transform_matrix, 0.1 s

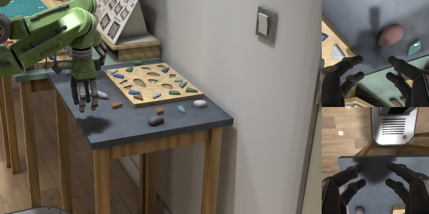R 217 -186 76, 2 0 -100, 0 100 0, 41, tips 18 -29 146, 18 29 146, -18 28 146, -18 -28 146. L 363 229 53, 18 29 -94, -86 50 -1, 48, tips 19 32 147, 18 -32 146, -18 -31 146, -18 31 146. Base. Camera -179 -1640 757, 37 83 -42, 92 -40 2
right matrix: -1.000 -0.003 0.019 0.217 -0.003 1.000 -0.003 -0.186 -0.019 -0.003 -1.000 0.076; gripper: 0.041; thumb: 0.018 -0.029 0.146; index: 0.018 0.029 0.146; middle: -0.018 0.028 0.146; ring: -0.018 -0.028 0.146
left matrix: -0.471 -0.864 0.177 0.363 -0.814 0.504 0.289 0.229 -0.339 -0.008 -0.941 0.053; gripper: 0.048; thumb: 0.019 0.032 0.147; index: 0.018 -0.032 0.146; middle: -0.018 -0.031 0.146; ring: -0.018 0.031 0.146
base: 0.000 0.000 0.000

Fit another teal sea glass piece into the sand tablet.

right matrix: -1.000 -0.003 0.020 0.217 -0.003 1.000 -0.003 -0.186 -0.020 -0.003 -1.000 0.076; middle: -0.018 0.029 0.146; ring: -0.018 -0.029 0.146
left matrix: -0.318 -0.941 0.112 0.313 -0.884 0.338 0.323 0.250 -0.342 0.004 -0.940 0.049; gripper: 0.047; thumb: 0.019 0.031 0.147
